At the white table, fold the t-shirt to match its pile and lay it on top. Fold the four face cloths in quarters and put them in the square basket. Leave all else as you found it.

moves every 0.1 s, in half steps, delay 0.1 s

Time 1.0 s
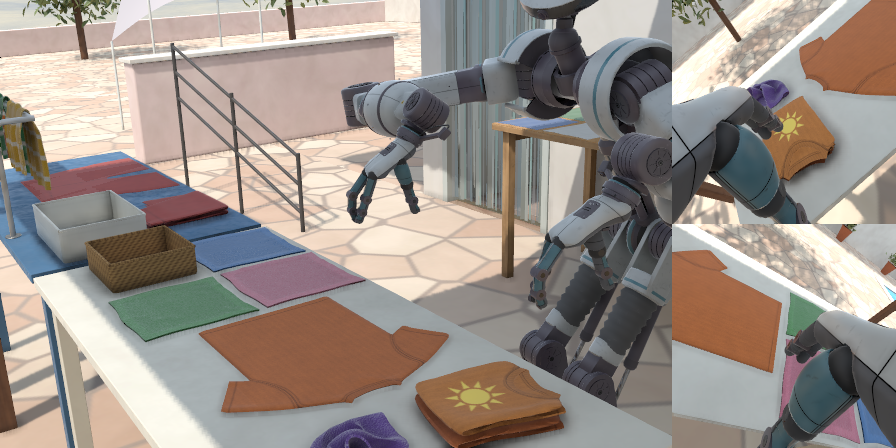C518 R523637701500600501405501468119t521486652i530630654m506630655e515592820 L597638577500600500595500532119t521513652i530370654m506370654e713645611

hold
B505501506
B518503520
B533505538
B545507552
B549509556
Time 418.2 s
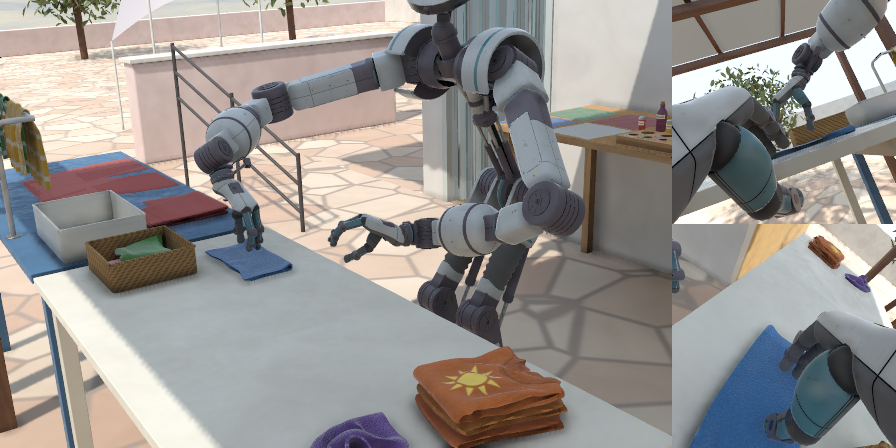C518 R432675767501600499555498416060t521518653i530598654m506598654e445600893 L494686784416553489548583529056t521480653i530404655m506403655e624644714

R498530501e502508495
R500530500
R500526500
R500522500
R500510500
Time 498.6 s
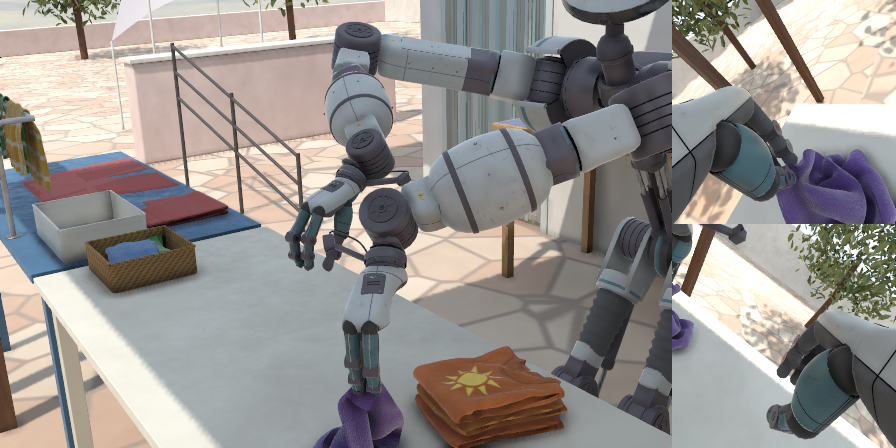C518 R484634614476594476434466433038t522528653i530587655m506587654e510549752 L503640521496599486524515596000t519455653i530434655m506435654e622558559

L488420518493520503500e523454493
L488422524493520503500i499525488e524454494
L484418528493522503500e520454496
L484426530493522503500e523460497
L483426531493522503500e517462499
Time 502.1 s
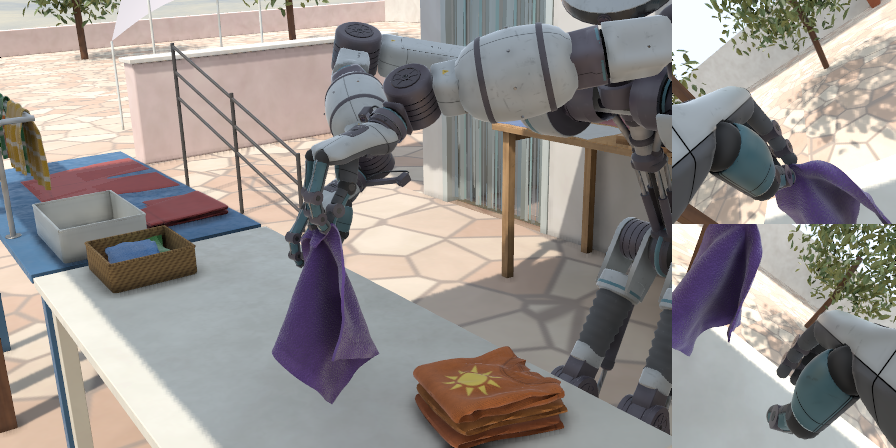C518 R484634614476594476434466433038t522528653i530587655m506587654e510549752 L491592551474594477571534562000t521453653i532434655m506434655e636532557

hold
hold
hold
hold
hold
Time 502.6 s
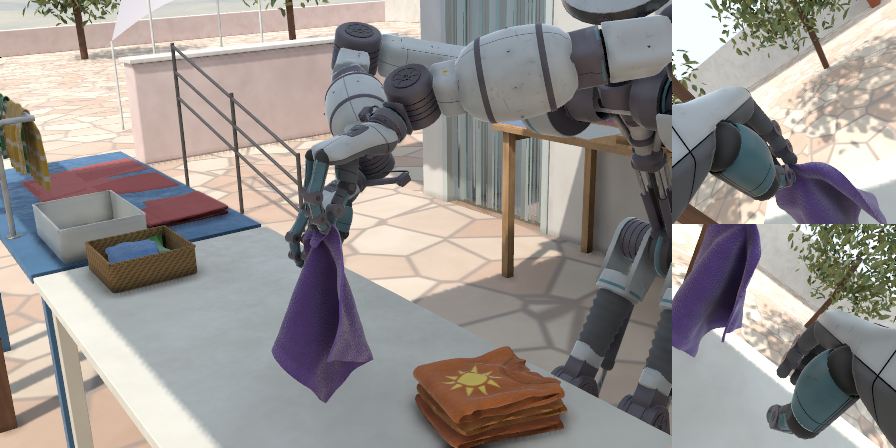C518 R484634614476594476434466433038t522528653i530587655m506587654e510549752 L491592551474594477571534562000t521453653i532434655m506434655e636532557

hold
hold
hold
hold
hold
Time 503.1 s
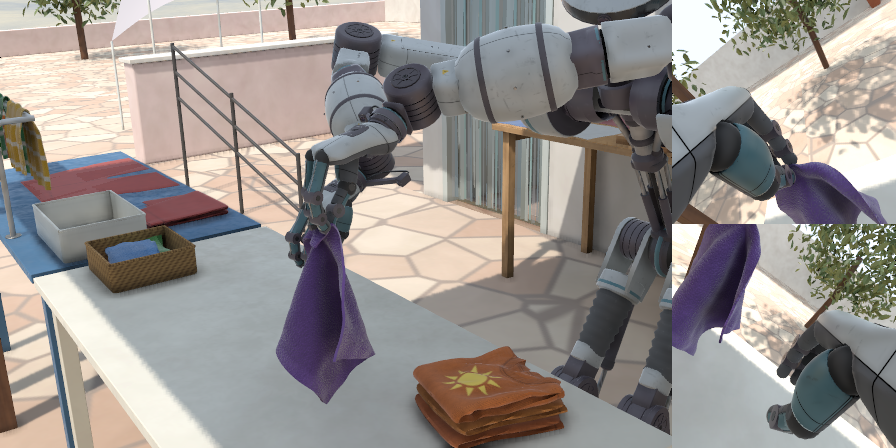C518 R484634614476594476434466433038t522528653i530587655m506587654e510549752 L491592551474594477571534562000t521453653i532434655m506434655e636532557

hold
hold
hold
hold
hold
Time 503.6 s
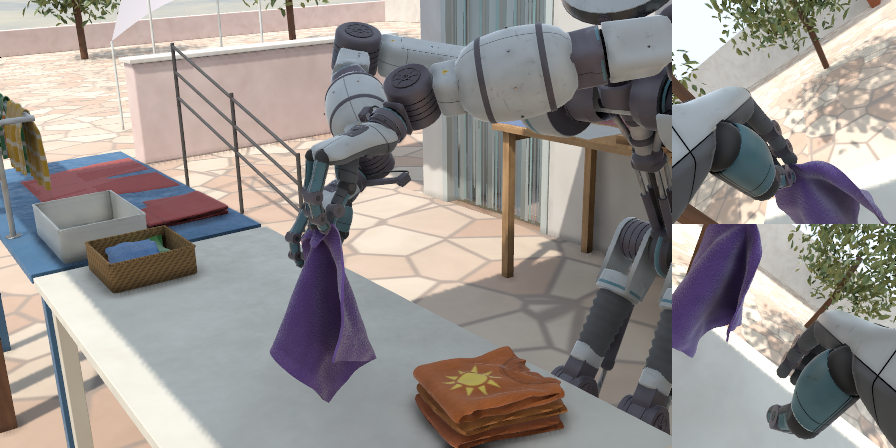C518 R484634614476594476434466433038t522528653i530587655m506587654e510549752 L491592551474594477571534562000t521453653i532434655m506434655e636532557

hold
hold
hold
hold
hold
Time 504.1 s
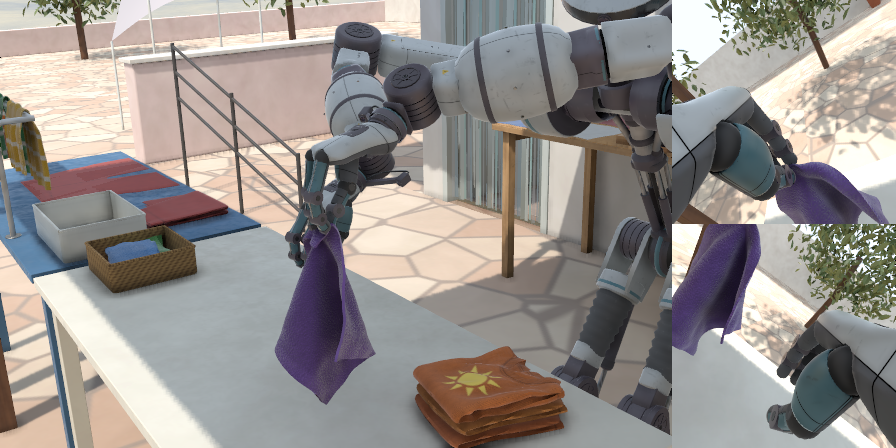C518 R484634614476594476434466433038t522528653i530587655m506587654e510549752 L491592551474594477571534562000t521453653i532434655m506434655e636532557

hold
hold
hold
hold
hold
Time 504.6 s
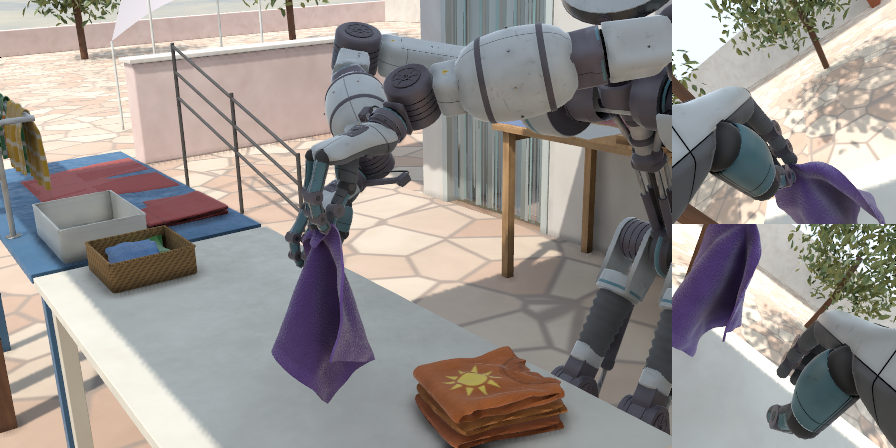C518 R484634614476594476434466433038t522528653i530587655m506587654e510549752 L491592551474594477571534562000t521453653i532434655m506434655e636532557

hold
hold
hold
hold
hold
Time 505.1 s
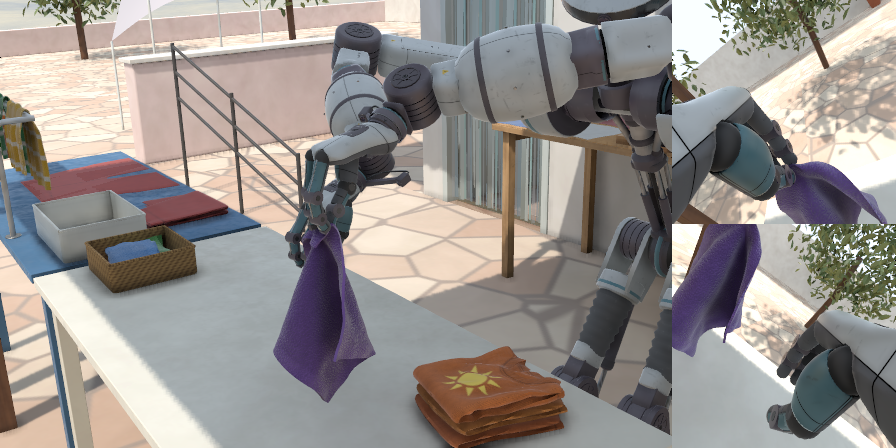C518 R484634614476594476434466433038t522528653i530587655m506587654e510549752 L491592551474594477571534562000t521453653i532434655m506434655e636532557

hold
hold
hold
hold
hold
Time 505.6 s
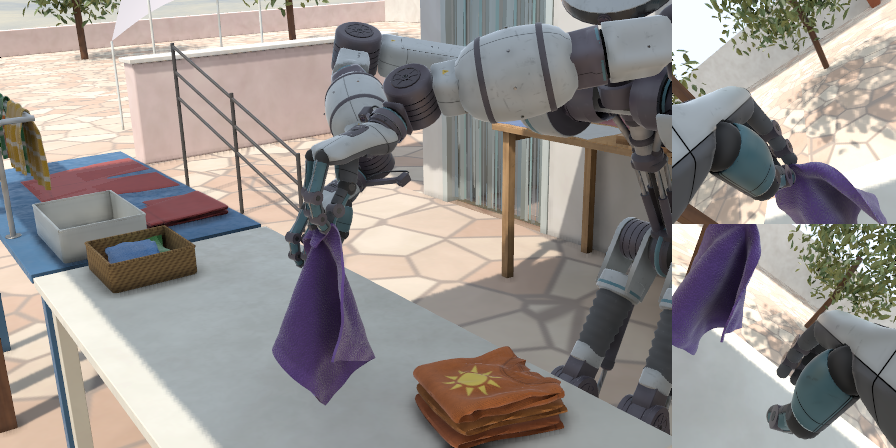C518 R484634614476594476434466433038t522528653i530587655m506587654e510549752 L491592551474594477571534562000t521453653i532434655m506434655e636532557

hold
hold
hold
hold
hold
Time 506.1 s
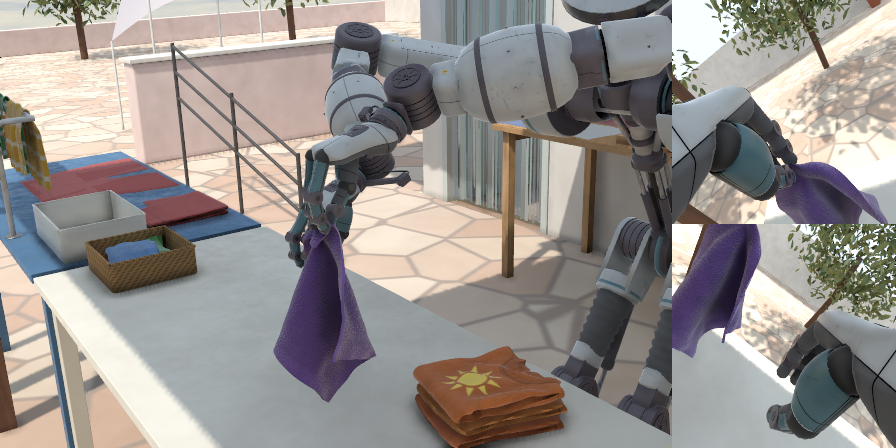C518 R484634614476594476434466433038t522528653i530587655m506587654e510549752 L491592551474594477571534562000t521453653i532434655m506434655e636532557

hold
hold
hold
hold
hold
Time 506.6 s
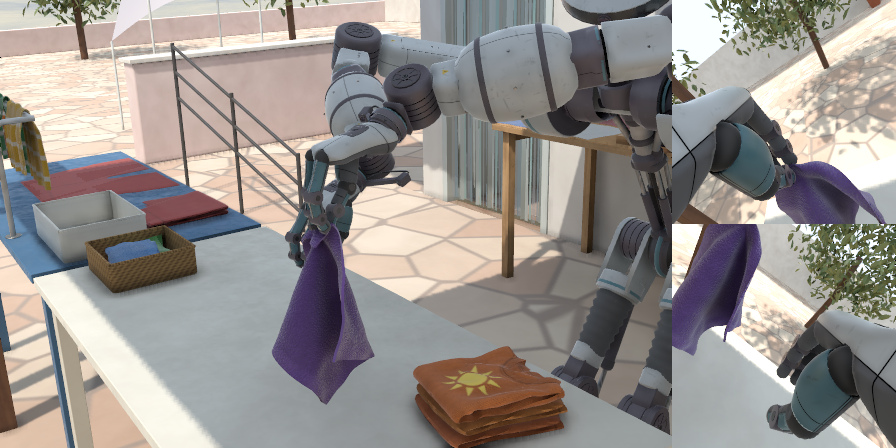C518 R484634614476594476434466433038t522528653i530587655m506587654e510549752 L491592551474594477571534562000t521453653i532434655m506434655e636532557

hold
hold
hold
hold
hold
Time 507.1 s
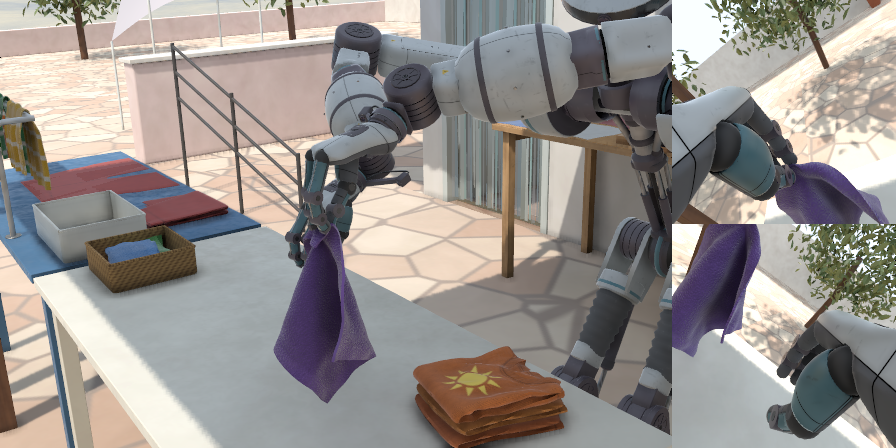C518 R484634614476594476434466433038t522528653i530587655m506587654e510549752 L491592551474594477571534562000t521453653i532434655m506434655e636532557

hold
hold
hold
hold
hold
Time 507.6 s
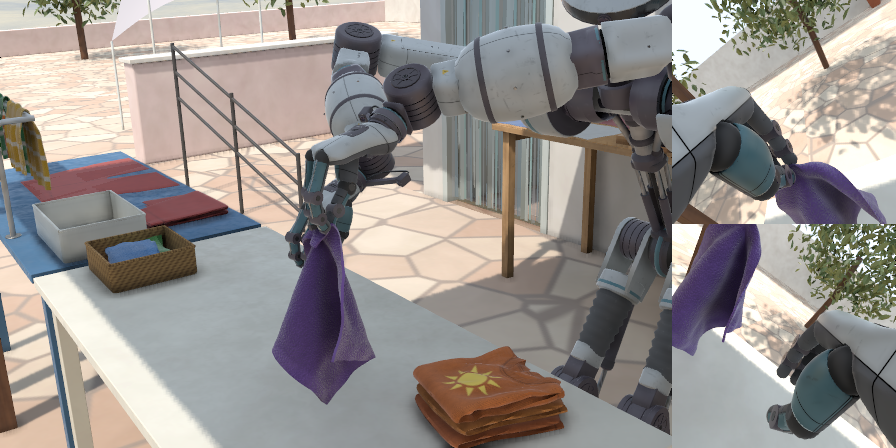C518 R484634614476594476434466433038t522528653i530587655m506587654e510549752 L491592551474594477571534562000t521453653i532434655m506434655e636532557

hold
hold
hold
hold
hold
R497500503499500498500t500497500i500504500m500503500
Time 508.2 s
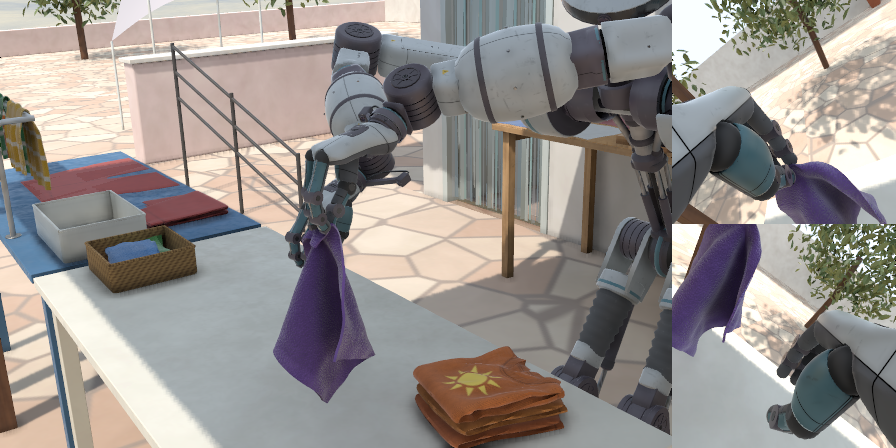C518 R484634614476594476434466433039t522528653i530587655m506588654e510549752 L491592551474594477571534562000t521453653i532434655m506434655e636532557

R495500509498502496500t500493500i500507500m500507500 L499500503500498500500
R491500515495504493500t500492500i500508500m500508500 L498500505
R487500521492506492500 L496500510500496500500
R482500525491508489500 L495500513500494500500
R479502528488510488500e503512533 L493500514500494500500
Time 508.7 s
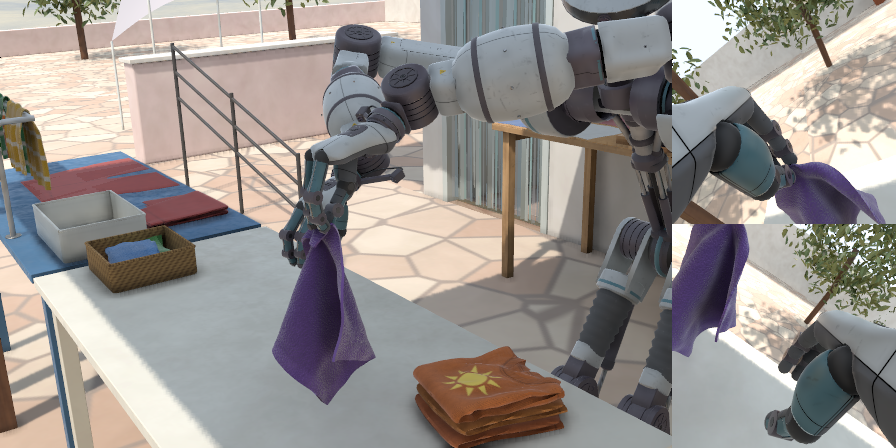C518 R481634619482594471428467439055t521520653i530596655m506596654e511551758 L490593553475594477568534565000t520453653i532434655m506434655e634532559

R476504532487512484500 L492500516500492500500
R474504532484512483500 L491498519500492500500
R474506532482514484500 L488502522499490498500
R473504529480516482500 L485498526500488500500
R475506523478516483500 L486500528500488500500e468492526
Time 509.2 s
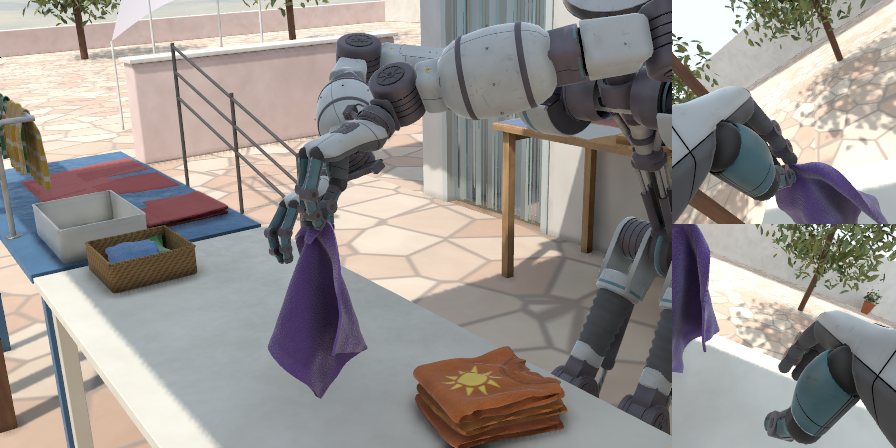C518 R475635626492590457416471455055t521520653i530596655m506596654e512558770 L487592559477594475562534571000t520453653i532434655m506434655e628531563

R477508518478516483500e505534533 L484500530500488500500e465490530
R483508511476518484500e504534524 L483498531500486500500
R484506502474518485500e502538516 L482496534500486500500
R486514497472518486500e500548511 L482504536499486498500
R482512492473518487500 L479500537499484498500
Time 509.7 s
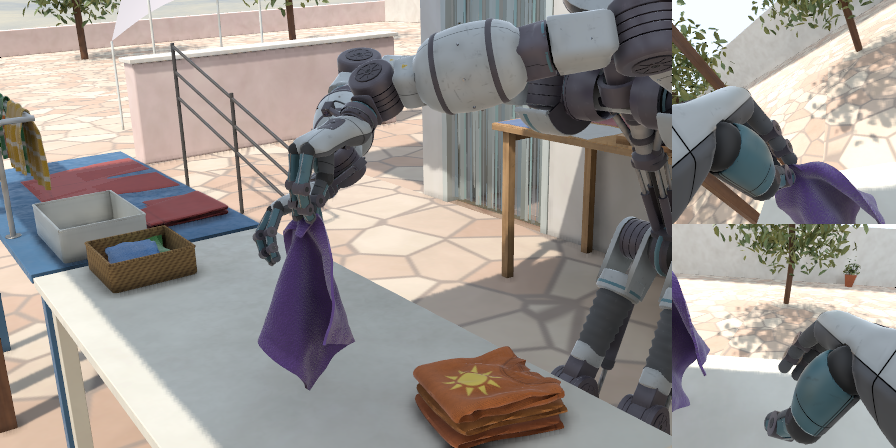C518 R471636627496580440407476474055t521520653i530596655m506596654e513568776 L483592567480594472554534577000t520453653i532434655m506434655e618530571

R480516489474518489500 L477502538500484500500
R478512483473518492500 L478496540498484501500
R479516481475518493500 L479500539500484500500e456498546
R480514478475516493500 L479500539500486500500
R481512475476514495500 L480498534500488500500
